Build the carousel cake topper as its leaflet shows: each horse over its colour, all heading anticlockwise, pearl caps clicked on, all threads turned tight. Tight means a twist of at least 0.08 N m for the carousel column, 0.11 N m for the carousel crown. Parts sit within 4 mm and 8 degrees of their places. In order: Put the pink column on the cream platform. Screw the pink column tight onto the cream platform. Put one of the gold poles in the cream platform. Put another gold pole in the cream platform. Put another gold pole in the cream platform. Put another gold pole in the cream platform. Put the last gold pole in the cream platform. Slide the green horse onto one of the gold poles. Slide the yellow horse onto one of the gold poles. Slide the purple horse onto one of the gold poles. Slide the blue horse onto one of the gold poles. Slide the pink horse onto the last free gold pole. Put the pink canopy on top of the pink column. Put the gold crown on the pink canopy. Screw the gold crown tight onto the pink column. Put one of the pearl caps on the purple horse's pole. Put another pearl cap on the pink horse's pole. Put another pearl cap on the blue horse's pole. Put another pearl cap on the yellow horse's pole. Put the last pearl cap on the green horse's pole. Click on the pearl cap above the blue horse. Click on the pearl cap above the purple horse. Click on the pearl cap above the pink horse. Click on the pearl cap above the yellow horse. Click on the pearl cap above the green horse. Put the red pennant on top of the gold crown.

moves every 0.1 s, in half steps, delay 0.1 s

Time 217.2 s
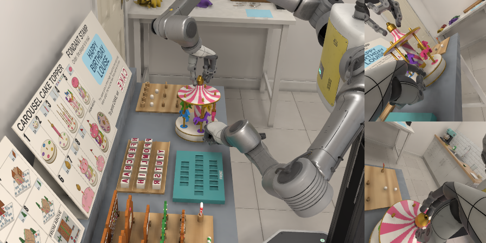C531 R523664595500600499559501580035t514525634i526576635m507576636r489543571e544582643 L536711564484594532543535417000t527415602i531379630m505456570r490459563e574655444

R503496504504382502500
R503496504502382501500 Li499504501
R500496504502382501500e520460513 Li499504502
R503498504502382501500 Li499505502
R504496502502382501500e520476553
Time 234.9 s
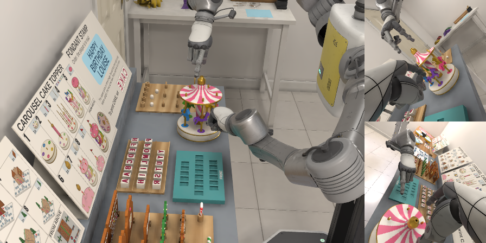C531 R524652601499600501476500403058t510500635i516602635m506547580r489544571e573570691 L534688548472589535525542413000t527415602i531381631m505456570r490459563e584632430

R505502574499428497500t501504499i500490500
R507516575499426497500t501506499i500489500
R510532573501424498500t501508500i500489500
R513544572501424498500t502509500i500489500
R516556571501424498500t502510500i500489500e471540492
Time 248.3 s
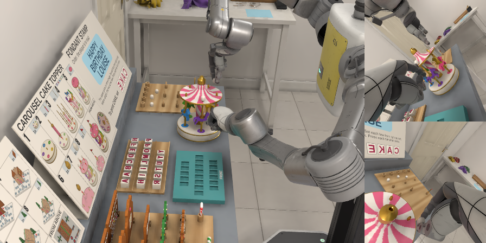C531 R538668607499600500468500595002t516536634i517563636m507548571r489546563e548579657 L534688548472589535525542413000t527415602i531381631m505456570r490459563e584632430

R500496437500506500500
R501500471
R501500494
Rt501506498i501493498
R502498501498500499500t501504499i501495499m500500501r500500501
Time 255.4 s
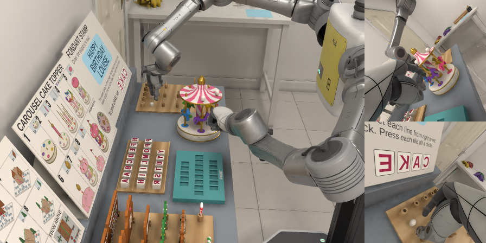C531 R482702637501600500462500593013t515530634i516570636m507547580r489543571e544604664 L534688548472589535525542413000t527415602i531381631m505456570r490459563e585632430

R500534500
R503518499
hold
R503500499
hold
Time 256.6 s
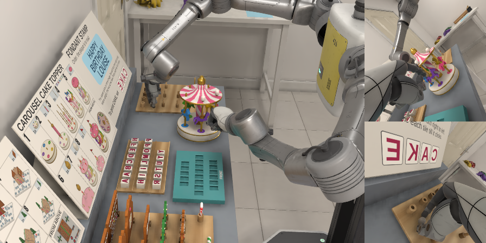C531 R480709637500600500462500592005t516536634i517566636m507548580r489543571e543610662 L534688548472589535525542413000t527415602i531381631m505456570r490459563e585632430

Rt501505500i501493500
Rt500504499i501494498m500499499
Rt500507497i501490496m500500496r500500497
Rt500507497i501491496
Rt501511497i501489497m500500496r500500497
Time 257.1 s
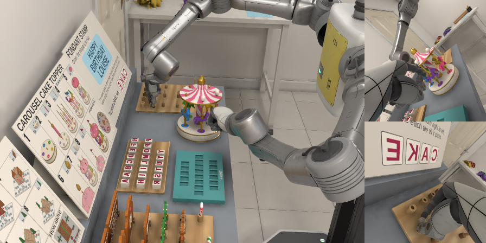C531 R480709637500600500462500592003t516536634i517563636m507548577r489543569e543610662 L534688548472589535525542413000t527415602i531381631m505456570r490459563e585632430

R502488501t501511498m500500497r500500497
R502466501t501510498m500500497r500500497
R505450496498496499500t501510498m500500497r500500497
R513444484498490499500t501508498i502492498m500500497r500501497
R525436463500480500500t501507498i501493498
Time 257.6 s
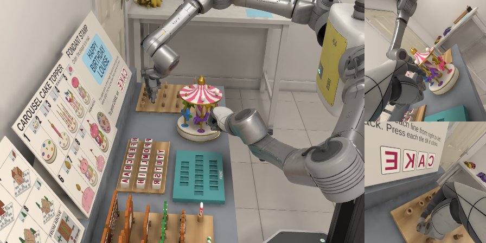C531 R481702636500600500460501592002t516537635i517563636m507548573r489543565e543606663 L534688548472589535525542413000t527415602i531381631m505456570r490459563e585632430

R537418440500470500500t501507498m499500500r500501500
R548406423500466500500t501507498m500500501
R557402415500464500500t501508498i501492498
R563406411501464498500t501509498e514428480
R569414407501464498500t501510497i502491497m500500499e514432473
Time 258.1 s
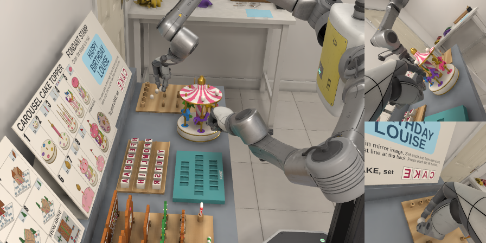C531 R493679616499600500434500576002t516537635i517563637m507548573r489545564e548586663 L534688548472589535525542413000t527415602i531381631m505456570r490459563e585632430

R574428403501462498500t501510497i502489497r500501499
R578442400499460497500t501510497m500500498r500501498
R571464413499464497500t501510497m500500498
R553484431498474499500t501510497
R532498455498484499500t501510497r500500499
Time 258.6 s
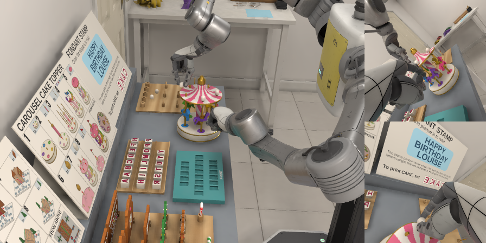C531 R509666595499600500416499554002t516537635i517563637m507548571r489546563e550575657 L535688548472589535525542413000t527415602i531381631m505456570r490459563e584632430

R514500480
hold
hold
hold
R503510504
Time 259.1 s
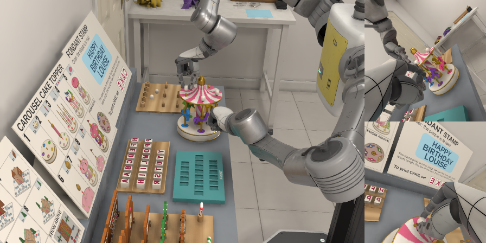C531 R512667591500600500413500550002t516537635i517563637m507548570r489546562e549575653 L534688548472589535525542413000t527415602i531381631m505456570r490459563e584632430

R503522504
R503526504
R501520503
hold
R504502502
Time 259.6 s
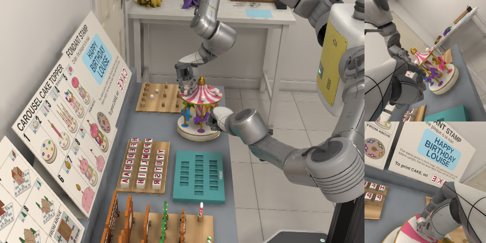C531 R512672591500600500413500550002t516537635i517563637m507548570r489546562e548578653 L534688548472589535525542413000t527415602i531381631m505456570r490459563e584632430

hold
hold
Rt501507498i501492497
Rt500502499i500497499
Rt500499500i500501500
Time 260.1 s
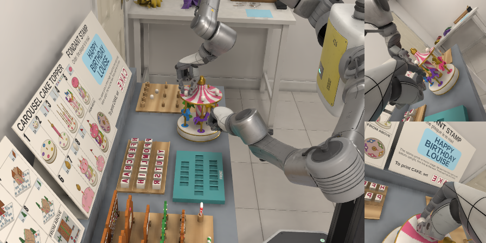C531 R512672591500600500413500550003t516537635i517563637m507548570r489546562e548578653 L534688548472589535525542413000t527415602i531381631m505456570r490459563e584632430

hold
Ri500501500
Rt500499500i500501500
Rt500497500i500503500
Rt499494499i499508499m500500502r500499503
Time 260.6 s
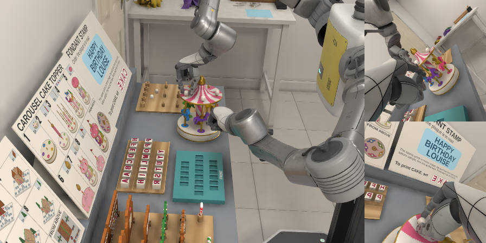C531 R512672591500600500413500550005t516535635i517565637m507548570r489546562e548578653 L534688548472589535525542413000t527415602i531381631m505456570r490459563e584632430

Rt499494499m500498504r500499505
Rt499497500i499504499m500497505r500498507
Rt500501500m500498505r500499506
Rt500501500i500499500m500500502
R503494504t500501500m500500502r500500502
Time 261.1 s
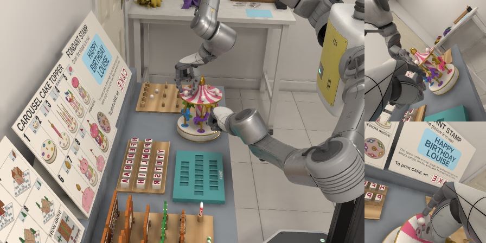C531 R512672591500600500413500550012t515530634i516572636m507545576r489544570e548578653 L534688548472589535525542413000t527415602i531381631m505456570r490459563e584632430

R503476504m500501502
R502456505500502500500r500500501
R495454518500508500500m499501502
R483468538500518500500
R466496570500536500500m500501502
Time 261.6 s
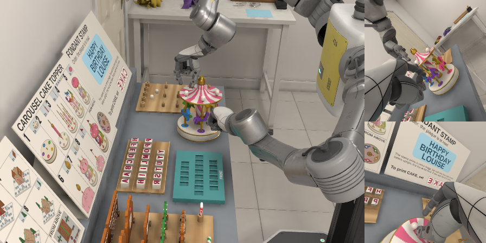C531 R511664593500600500415500553012t515530634i516571636m507546578r489544571e550574655 L535688548472589535525542413000t527415602i531381631m505456570r490459563e584632430

R454520595500550500500e499522529
R447538610500554500500m500501501e496532529
R445546613500550500500
R447554612502548501500
R448558611502546501500
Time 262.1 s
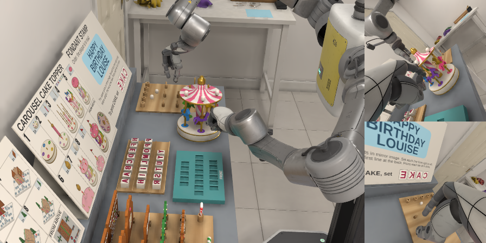C531 R496673621501600499448501585012t515530634i517571636m507547580r489544571e550582665 L534688548472589535525542413000t527415602i531381631m505456570r490459563e584632430

R450564607502548501500
R452568603502550501500
R455576598502552501500
R458580586501550503500
R468576567501538503500
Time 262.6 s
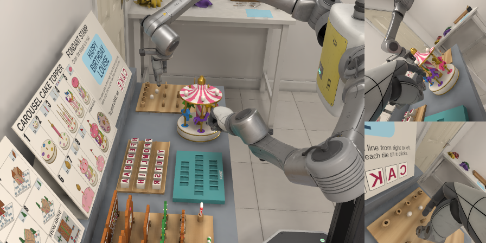C531 R483692646501600500490500599012t515530634i517571636m507547580r489544571e546600667 L534688548472589535525542413000t527415602i531381631m505456570r490459563e585632430

R479570545501522503500
R490560524501508503500
R498552508
R502540501
R503530499
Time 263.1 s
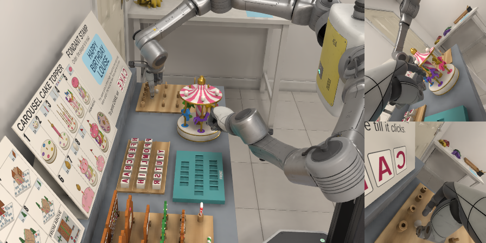C531 R480707653501600500500500600012t515530634i517571636m507547580r489544571e544612665 L534688548472589535525542413000t527415602i531381631m505456570r490459563e585632430

R503516499
hold
hold
Rt501502500i500497500
R502500501t501506500i500494500
R500500500i500494500
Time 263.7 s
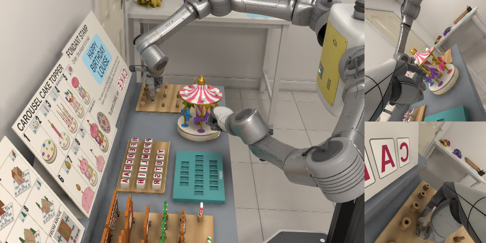C531 R480709653500600500499500600011t515531634i517571636m507547580r489544571e543613665 L534688548472589535525542413000t527415602i531381631m505456570r490459563e585632430

Rt501505500i501492500
Rt501505500i501492500
Rt501505500i501492499
Rt500502499i501494498
Rt501506497i502490496m500500498r500500498
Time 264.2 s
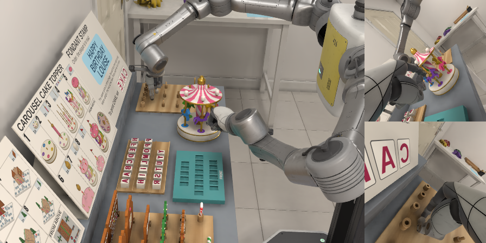C531 R480709653500600500499500600002t516537635i517564637m507547580r489544571e543613665 L534688548472589535525542413000t527415602i531381631m505456570r490459563e585632430

R503498499t501508497m500500496r500500497
R504478500t501509497r500500497
R505458498t501509498i501492498m500500497r500500497
R516452490500492500500t501506499i501494499m500500497r500500497
R531456478500480500500i500495499m500500497r500500497
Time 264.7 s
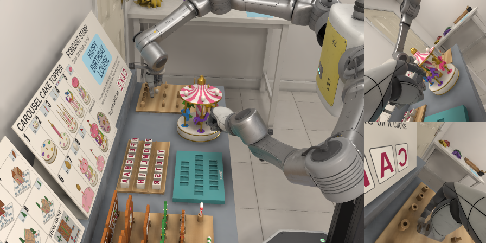C531 R480705652500600500499500600002t516536634i518563636m507547576r489544568e544610666 L534688548472589535525542413000t527415602i531381631m505456570r490459563e585632430

R554450460500464500500r500501498
R572436442498452499500
R586426432499446497500t501507498i501494498e528416521
R591424427501446498500t501508498i501493498m500500499
R591422427501446498500t501509498i501492498m500500498r500501499
